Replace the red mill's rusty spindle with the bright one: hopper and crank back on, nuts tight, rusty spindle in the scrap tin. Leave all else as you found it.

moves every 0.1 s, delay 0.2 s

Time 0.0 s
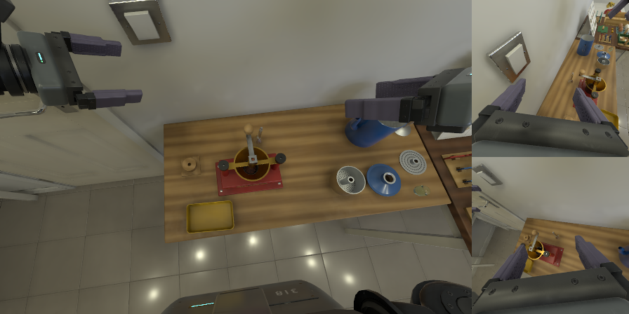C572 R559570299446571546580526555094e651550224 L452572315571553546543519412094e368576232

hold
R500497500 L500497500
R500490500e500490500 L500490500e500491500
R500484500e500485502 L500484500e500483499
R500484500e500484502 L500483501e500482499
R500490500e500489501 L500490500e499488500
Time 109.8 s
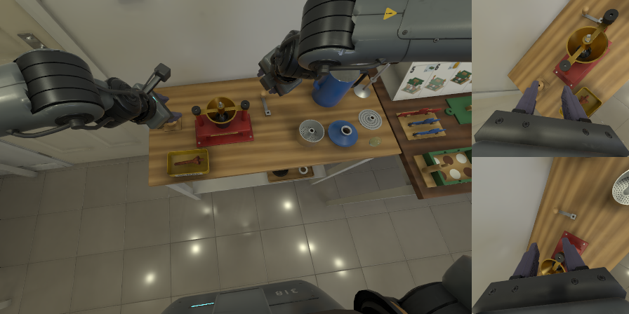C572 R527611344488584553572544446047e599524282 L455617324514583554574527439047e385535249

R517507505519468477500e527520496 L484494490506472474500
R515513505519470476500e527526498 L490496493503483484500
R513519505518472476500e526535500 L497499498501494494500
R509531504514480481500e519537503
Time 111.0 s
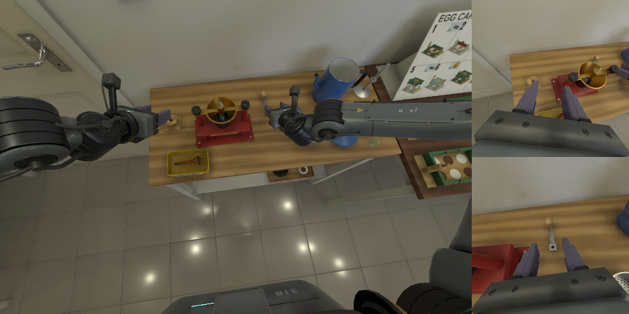C572 R537652347483564575598500522047e617566284 L449615320517572567597500476047e374543238

R500500500
R500503501
R498517509500501500500
R496531516
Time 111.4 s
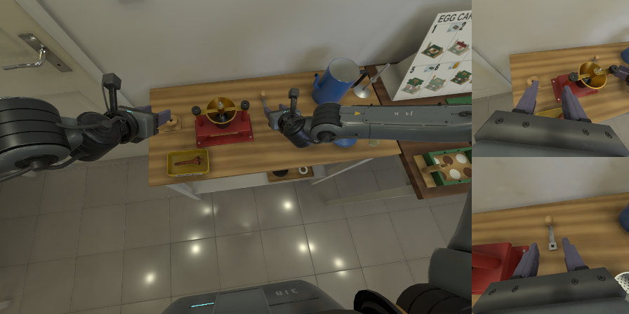C572 R537652347483564575598500522047e617566284 L449615320517572567597500476047e374543238

R495532516
R497525512
R498520510e495519501
R499516508
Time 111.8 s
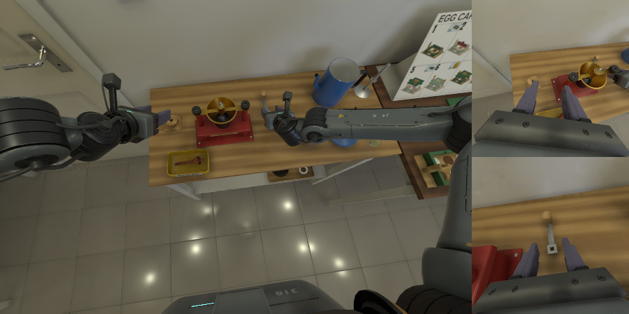C572 R536665354484564575598500521047e610573288 L449615320517572567597500476047e374543238

R499509503
R499501501
hold
R501500500500501500460
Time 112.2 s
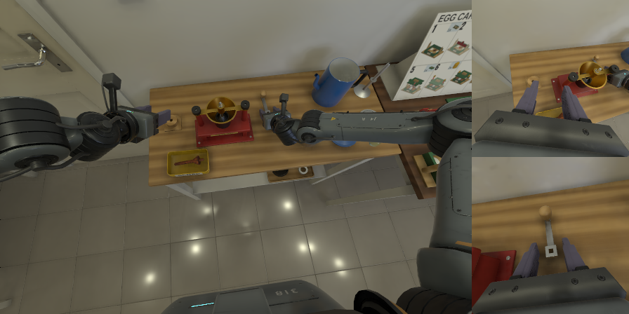C572 R535669356484564575598500521047e609578288 L449615320517572567597500476047e374543238

R500500500500501500460
R499500500500500500460
R500500500500500500460
R501500500500500500470
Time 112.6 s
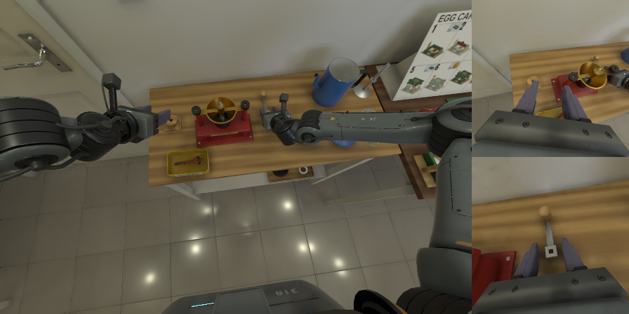C572 R535669356484564575598500521030e609578288 L449615320517572567597500476047e374543238

hold
R500500500
hold
hold
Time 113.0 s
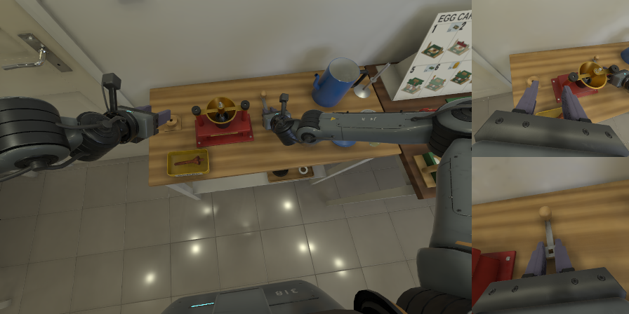C572 R535669356484564575598500521021e609578288 L449615320517572567597500476047e374543238

hold
hold
R500491500
R500480500
